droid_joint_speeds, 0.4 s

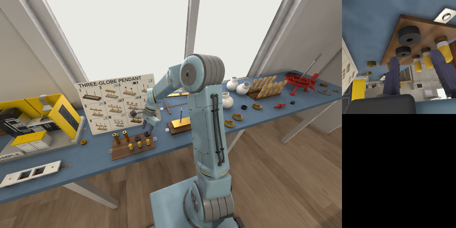R joints 10 29 26 110 5 63 43, 472 168 917, -26 46 -85, -87 -49 0, 43. Torso joints 437. Base. Camera 18 159 1429, 69 -23 -69, -32 -95 0

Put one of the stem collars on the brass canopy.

[-0.02, 0.11, -0.02, 0.04, 0.05, -0.15, -0.02, 0.40, 0.000, 0.000, 0.000, 0.000]
